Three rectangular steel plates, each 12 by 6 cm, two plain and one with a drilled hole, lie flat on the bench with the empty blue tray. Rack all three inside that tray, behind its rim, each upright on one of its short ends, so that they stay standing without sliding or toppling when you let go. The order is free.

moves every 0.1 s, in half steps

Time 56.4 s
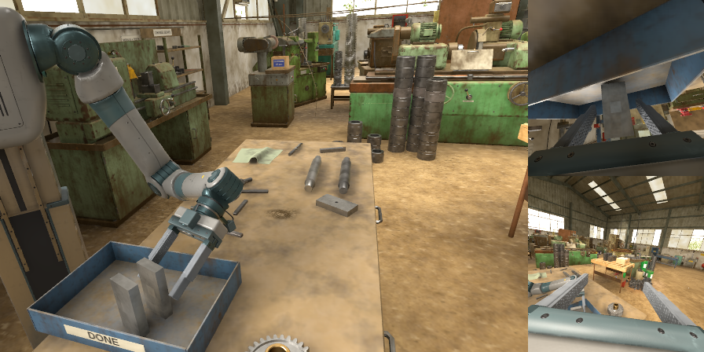C524 R401523310589507544544502410128e288568325 L439621387450552431581500441092e418606496

L550450565498506480500e540474539
L561454574495510471500e541470548
L565460579493514464500e540466552
L572468580492516458500e542462556
L574474581495518455500e539460557
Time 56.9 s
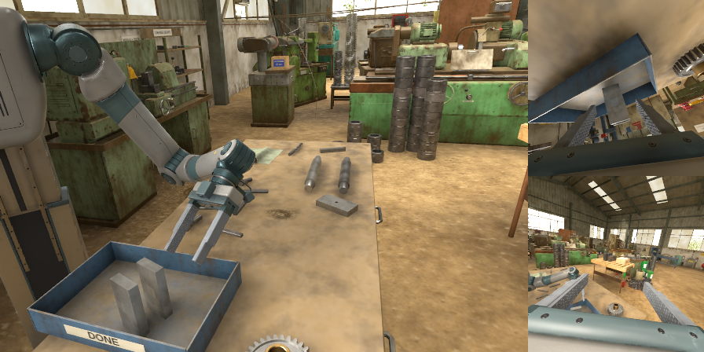C524 R401523310589507544544502410128e288568325 L452612402456560433575482436092e426599507

L575480582495518455500
L575484582496520453500
L575486582496520456500
L577488583497520455500
L578490582499520456500e521462547
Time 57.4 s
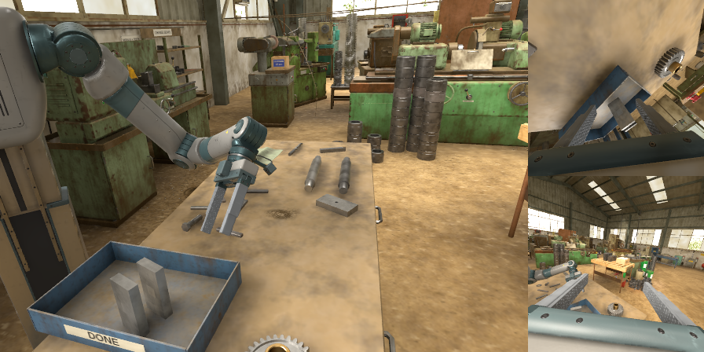C524 R401523310589507544544502410128e288568325 L467609417467569435558461429092e433591519

L578494582499522456500e517464544
L578494582499522456500e515466540
L578496582502522456500e513464541
L580496583502522456500e512466540
L580498583503522457500e512466537
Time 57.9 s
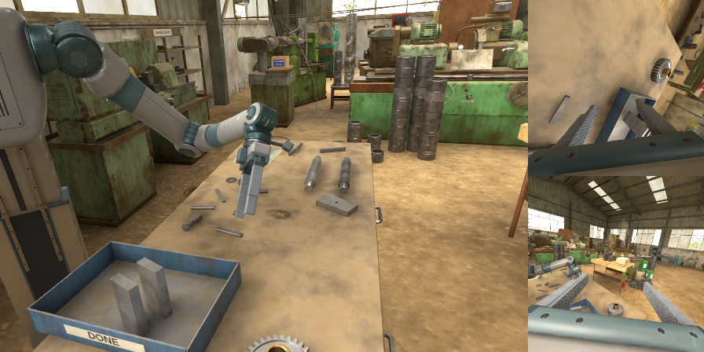C524 R401523310589507544544502410128e288568325 L485608436481577439529445421092e435583528

L580498583505524458500e511466534
L578500582505524458500
L580500583508524458500
L580502583508524458500
L580502583508524458500
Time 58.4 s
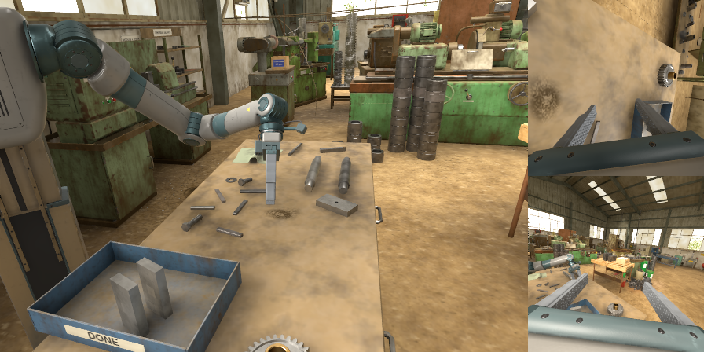C524 R401523310589507544544502410128e288568325 L502608453495583444498444417092e437577535

L581502582509526459500
L580504583511526457500
L581504582512526459500
L580506583512524459500
L582506580514524460500e509482512
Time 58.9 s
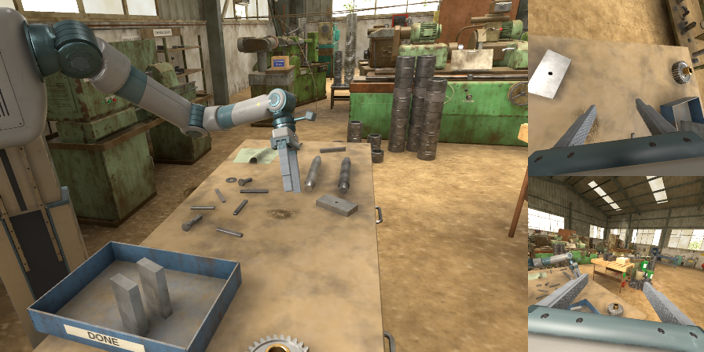C524 R401523310589507544544502410128e288568325 L519610469509586450468455417092e438571540

L581508582515524461500
L582510580515526461500
L583514578518526461500
L583518576518526461500
L583528573520526462500
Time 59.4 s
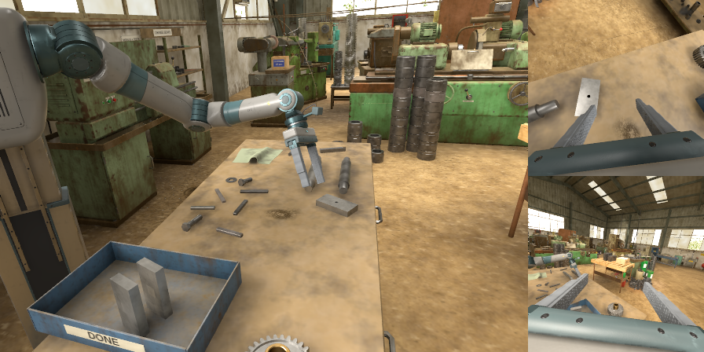C524 R401523310589507544544502410128e288568325 L534612484522587455445473421092e440567542

L579536565520524462500
L565540546519522466500
L546540526515518471500
L525528510509512482500
hold
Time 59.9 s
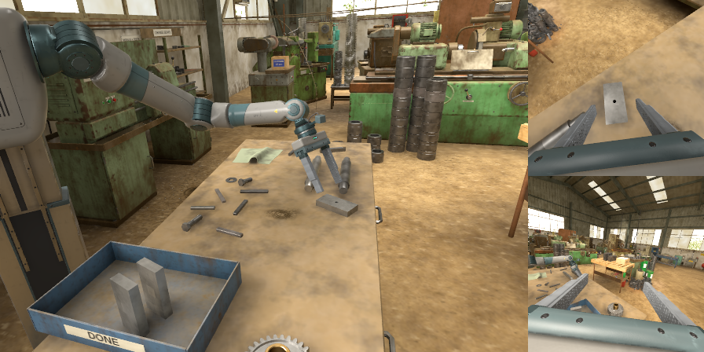C524 R401523310589507544544502410128e288568325 L549620494536585461428498430092e442566541

hold
L497498500501500498500
hold
hold
L503520492e506512482
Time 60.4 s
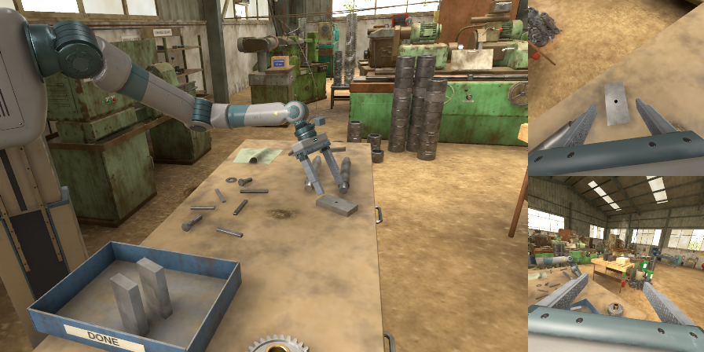C524 R401523310589507544544502410128e288568325 L549621494537585462428500431092e441567541

L512540484500498500500
L517560478
L520562478
L516552482
L513538487
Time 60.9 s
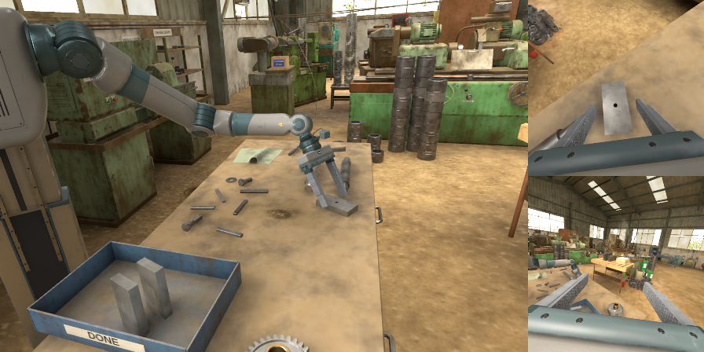C524 R401523310589507544544502410128e288568325 L553632490537585462428500430092e444570535

L506520492
hold
hold
hold
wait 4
L494496501
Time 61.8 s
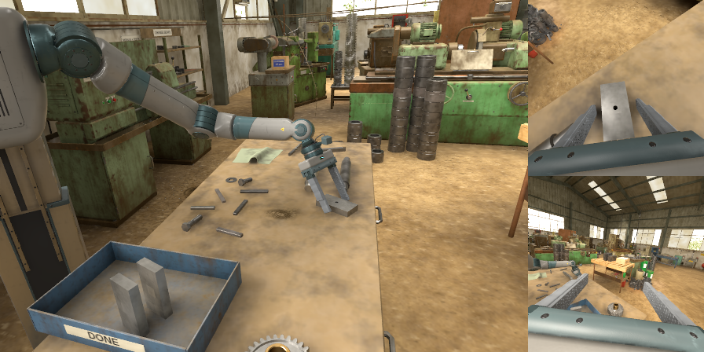C524 R401523310589507544544502410128e288568325 L554635489537585462429500430092e445571533

hold
hold
hold
hold
L499498502501500498460
L499498502501500498460
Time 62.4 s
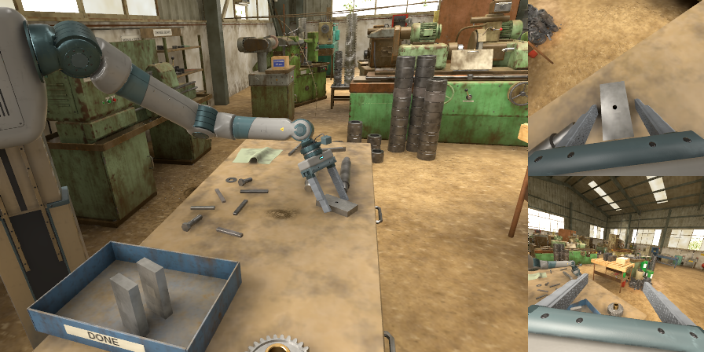C524 R401523310589507544544502410128e288568325 L553635489537585462429500430071e445571533

L497496500500500500460
L497496500500500500490
L496488499499500502490
L494474498498498503490
L489450494494494508500
L484422488490488515500e513478510
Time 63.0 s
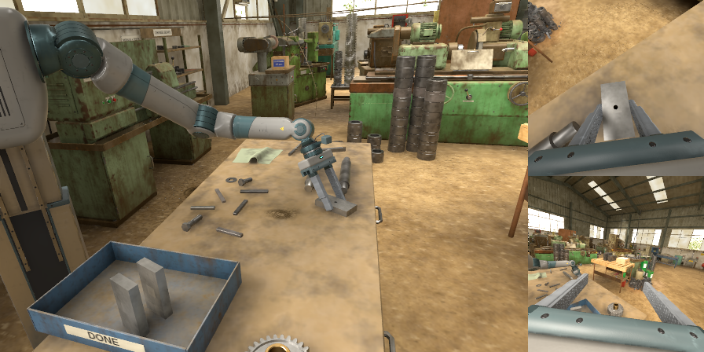C524 R401523310589507544544502410128e288568325 L553634489536585462429499430060e445570534

L473398476485482522500e514474511
L455382467482478529500e514474511
L440378453480474532500e511476511
L431380443480472535500
L421394435480472538500
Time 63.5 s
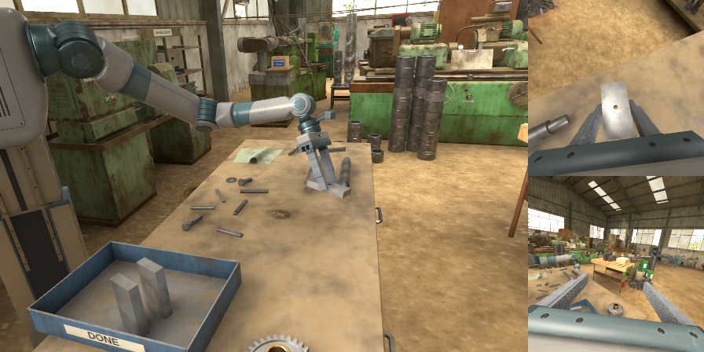C524 R401523310589507544544502410128e287568325 L544613482525587457444477420060e447566537

L413406429480472538500
L410414424482472539500
L403422419482472539500
L400430416483474540500
L396438416486474540500
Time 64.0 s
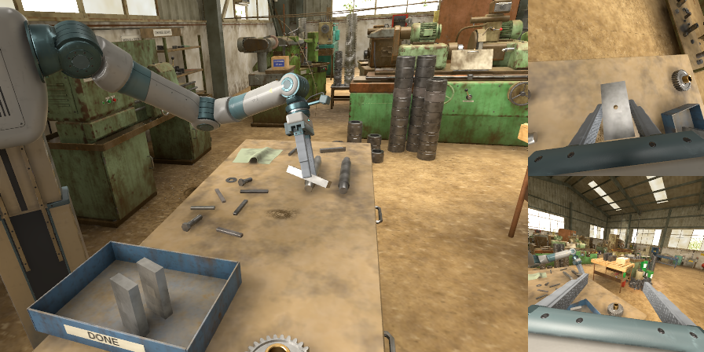C524 R401523310589507544544502410128e288568325 L527598467510587451470456416060e447565537

L394446414488474541500e503520477
L393452413488472541500e503524474
L394460411487472543500
L392466410488474544500
L392472410491474544500
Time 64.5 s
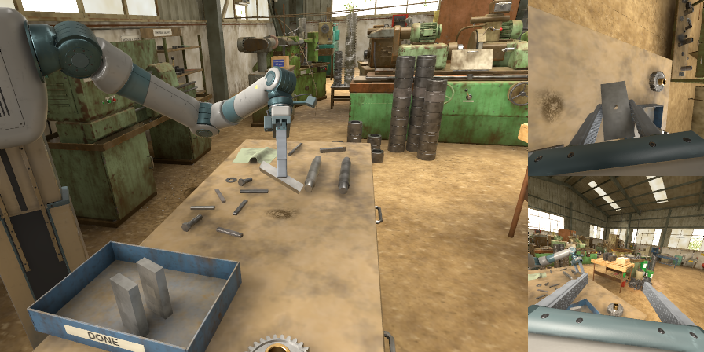C524 R401523310589507544544502410128e288568325 L506591449495583445502445416060e447570533

L390478411493474545500
L388484409493474545500
L390490411493476545500
L390498411495476545500e488544457
L391504412495476545500e485548455
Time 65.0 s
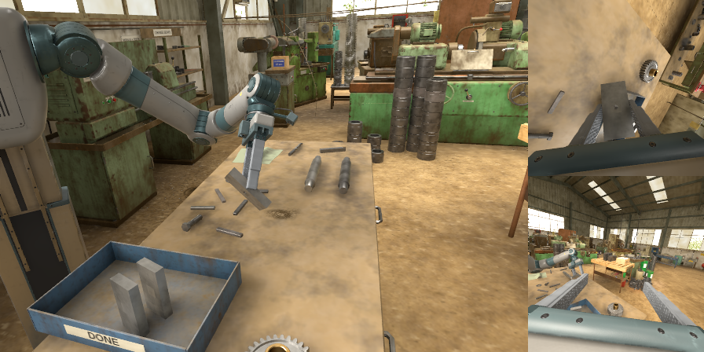C524 R401523310589507544544502410128e288568325 L485590431480578440533448421060e446576527

R496498502 L392512410497476546500
L394518411498478547500
L397528414498478547500
L399536418500478548500
L404548422500478548500e446564445
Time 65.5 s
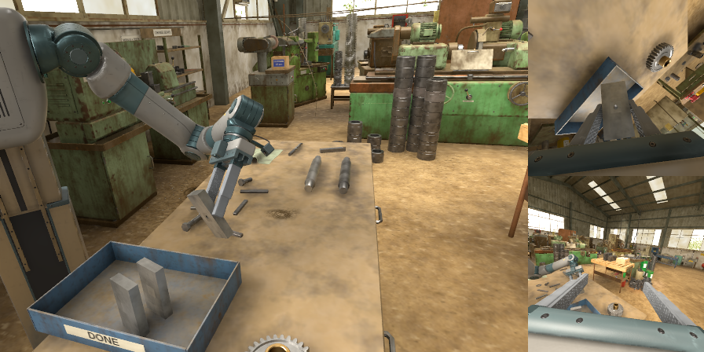C524 R401523310589507544544502410128e288568325 L464597413467569436560464429060e441586518

L409558425502480550500
L420568434503480548500
L434574445503482548500
L451570462504484544500
L467560477503486538500
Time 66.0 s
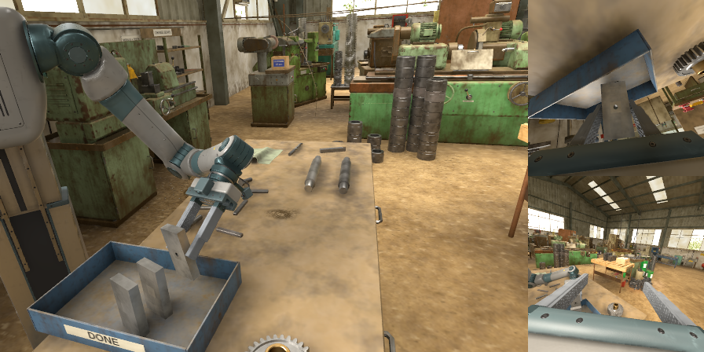C524 R401523310589507544544502410128e288568325 L450610400455559433576487437060e429597509

L480542487503490528500
hold
hold
hold
hold
L498506503
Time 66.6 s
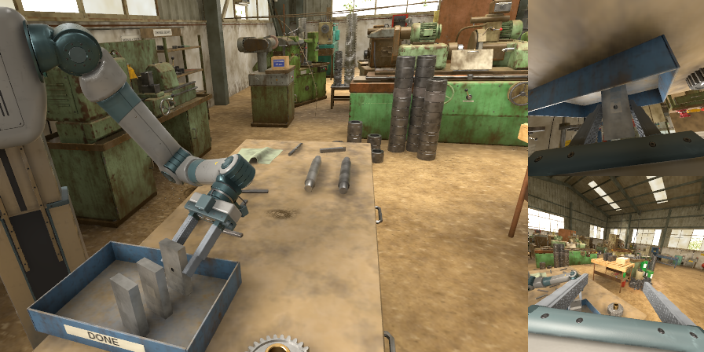C524 R401523310589507544544502410128e288568325 L447618398450554432581500441060e426600507

L498518503
L498524503496500502500
L498518503
L498508503
hold
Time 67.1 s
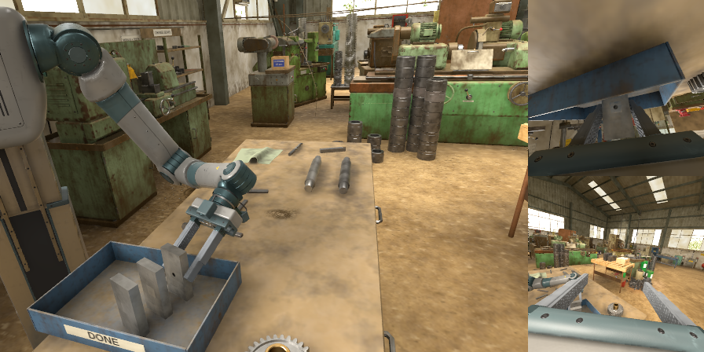C524 R401523310589507544544502410128e288568325 L447621398450552431581500441060e424600507

hold
hold
L496508499501500498532
hold
hold
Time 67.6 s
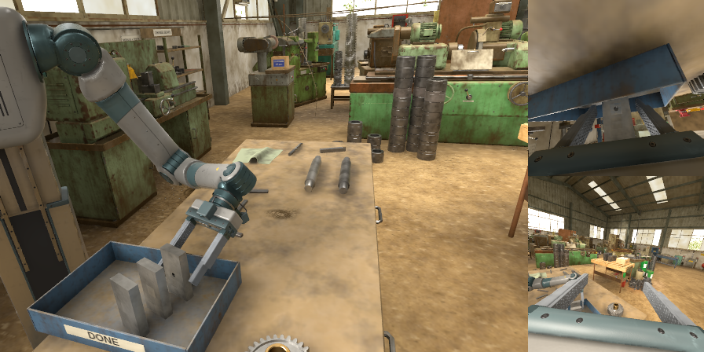C524 R401523310589507544544502410128e288568325 L447623398450552431581500441092e424600506

hold
L499496504
L508484516e502498504
L519466530
L533440549
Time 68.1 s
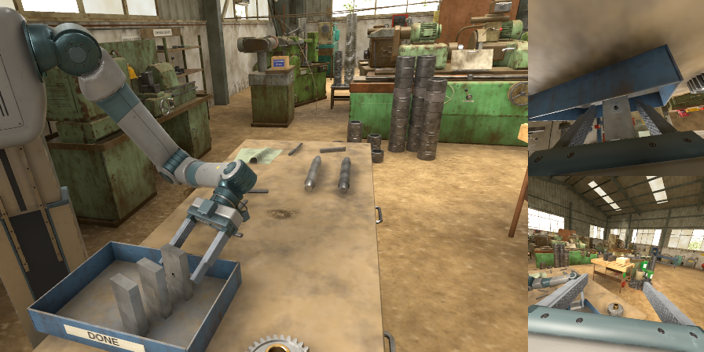C524 R401523310589507544544502410128e288568325 L448621400450553431581500441092e424600507

L541420561
L546400567
L544390567e549458538
L537394557
L528408542
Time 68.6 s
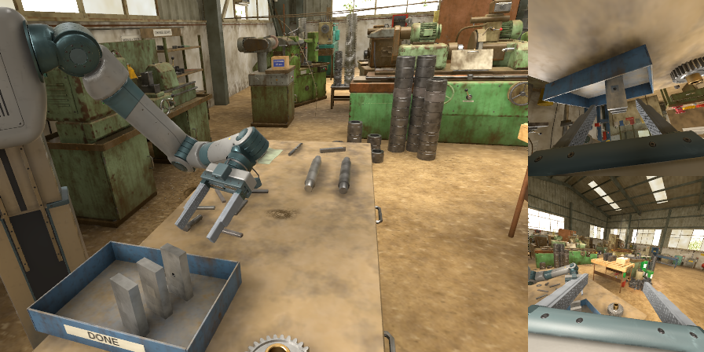C524 R401523310589507544544502410128e288568325 L456604411450553431581500441092e433592516

L514440524
L506468512
L499488504
hold
hold
